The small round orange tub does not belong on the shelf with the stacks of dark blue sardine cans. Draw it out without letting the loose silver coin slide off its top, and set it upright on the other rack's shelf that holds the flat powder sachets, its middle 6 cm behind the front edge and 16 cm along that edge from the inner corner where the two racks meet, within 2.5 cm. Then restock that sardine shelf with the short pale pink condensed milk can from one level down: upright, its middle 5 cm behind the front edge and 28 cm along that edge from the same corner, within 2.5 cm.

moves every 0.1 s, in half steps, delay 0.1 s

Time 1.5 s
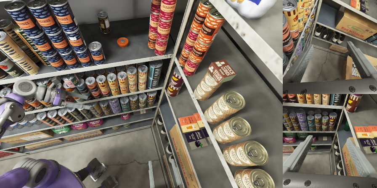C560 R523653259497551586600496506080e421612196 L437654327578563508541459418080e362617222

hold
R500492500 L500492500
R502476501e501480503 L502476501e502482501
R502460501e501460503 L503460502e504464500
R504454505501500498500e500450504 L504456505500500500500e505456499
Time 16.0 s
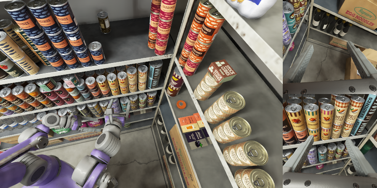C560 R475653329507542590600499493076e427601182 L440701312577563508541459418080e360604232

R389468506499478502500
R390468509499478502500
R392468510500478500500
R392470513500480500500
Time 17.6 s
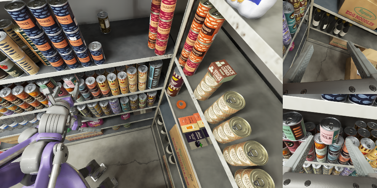C560 R416638343479542588597500523076e436601187 L440701312577563508541459418080e360604232

R484528563
R486528559
R488524548
R491518534
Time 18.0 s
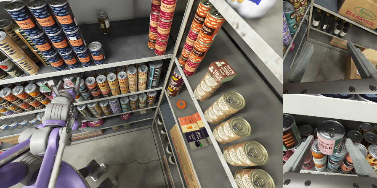C560 R413644355479542588597500523076e435601197 L440701312577563508541459418080e360604232

R495512525
hold
R501502503
R500500500
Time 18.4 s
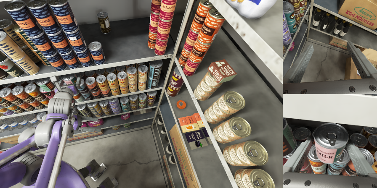C560 R411647361479542588597500523076e435602204 L440701312577563508541459418080e360604232

hold
R500500500500500500460
R500500500500500500460
R500500500500500500460
R500500500500500500460
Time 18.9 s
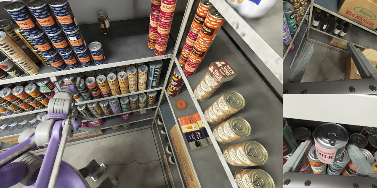C560 R411647361479542588597500523075e435602204 L440701312577563508541459418080e360604232

R500500500500500500460
R500500500500500500490
R500500500500500500490
R500500500500500500490
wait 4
R500494500
R500486500
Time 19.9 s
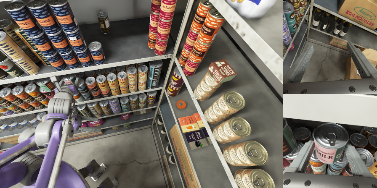C560 R411646361479542588597501523063e435602204 L440701312577563508541459418080e360604232

R500480500
R501482498
R501488498
hold
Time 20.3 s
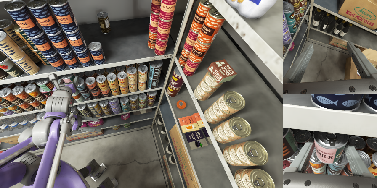C560 R411643361479542588597501523063e435601203 L440701312577563508541459418080e360604232

hold
hold
R504500481
R508498458
R515498435
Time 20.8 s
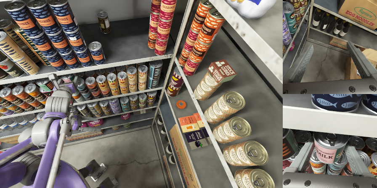C560 R412643358479542588597501523063e435601199 L440701312577563508541459418080e360604232

R521498422
R527494423
R537488434
R556476452
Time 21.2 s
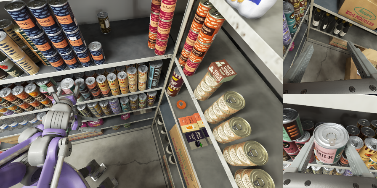C560 R416642344479542588597500523063e436601186 L440701312577563508541459418080e360604232

R573464471500498500500
R582458491
R587452505501498498500
R589450515501498498500
